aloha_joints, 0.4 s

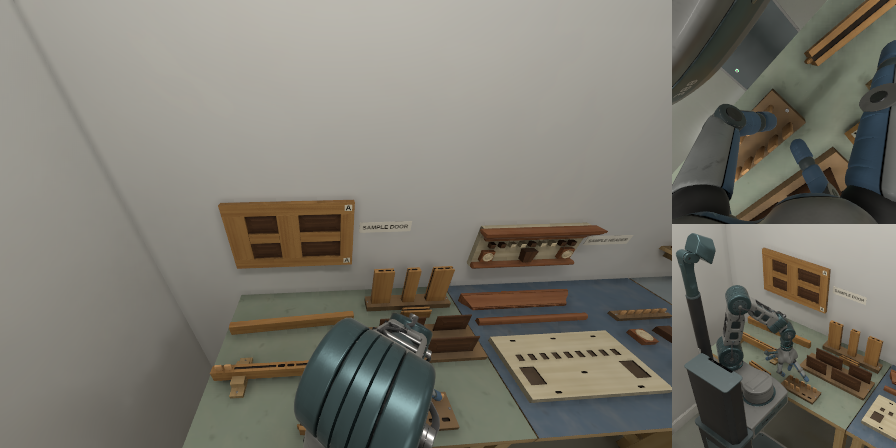R joints -87 124 6 136 -1 38 -37, 281 6 91, 0 1 -100, 100 0 0, 30, tips 0 -25 157, 124 0 138, 0 24 158, -124 0 138. Torso joints 589. Base. Camera 29 158 784, 85 -5 -52, -5 -100 0
[-1.515, 2.171, 0.107, 2.376, -0.010, 0.668, -0.650, 0.19, 0.000, -0.025, 0.157, 0.124, 0.000, 0.138, 0.000, 0.024, 0.158, -0.124, 0.000, 0.138, 0.589, 0.000, 0.000, 0.000]

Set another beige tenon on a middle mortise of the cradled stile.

[-1.276, 2.270, 0.186, 2.340, 0.001, 0.618, -0.995, 0.19, 0.000, -0.025, 0.157, 0.123, 0.000, 0.138, 0.000, 0.024, 0.158, -0.124, 0.000, 0.138, 0.589, 0.000, 0.000, 0.000]
